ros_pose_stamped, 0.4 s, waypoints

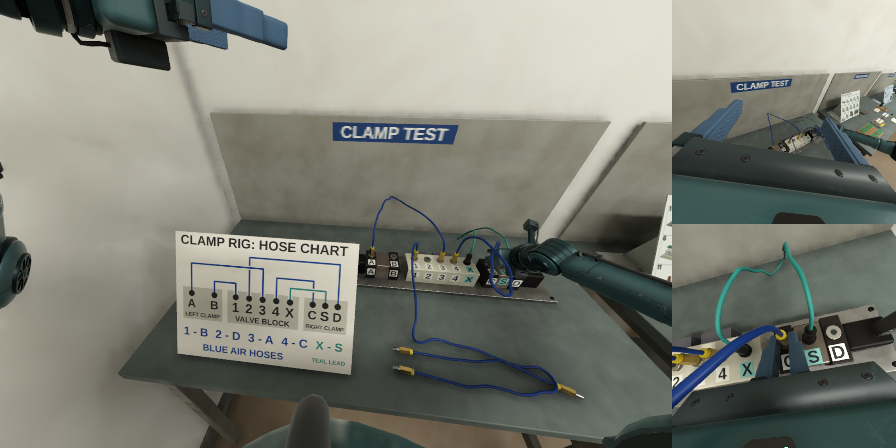R 554 -520 98, 67 -15 -73, -20 -98 2, 13. L 440 67 602, 67 -72 -18, -74 -68 -3, 110. Base. Camera 115 -7 577, 81 -7 -58, -9 -100 0
right_pose: {position: {x: 0.5543, y: -0.5199, z: 0.0982}, orientation: {x: 0.924, y: -0.092, z: 0.368, w: 0.045}}
right_gripper: {position: 0.0132}
left_pose: {position: {x: 0.4400, y: 0.0671, z: 0.6020}, orientation: {x: 0.700, y: -0.317, z: 0.591, w: 0.247}}
left_gripper: {position: 0.1100}
base: {forward: 0.0000, left: 0.0000, turn_left: 0.000}

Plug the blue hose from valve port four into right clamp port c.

right_pose: {position: {x: 0.5540, y: -0.5199, z: 0.0799}, orientation: {x: 0.923, y: -0.092, z: 0.371, w: 0.046}}
right_gripper: {position: 0.0000}
left_pose: {position: {x: 0.4414, y: 0.0661, z: 0.6016}, orientation: {x: 0.700, y: -0.317, z: 0.590, w: 0.247}}
base: {forward: 0.0001, left: -0.0001, turn_left: 0.000}
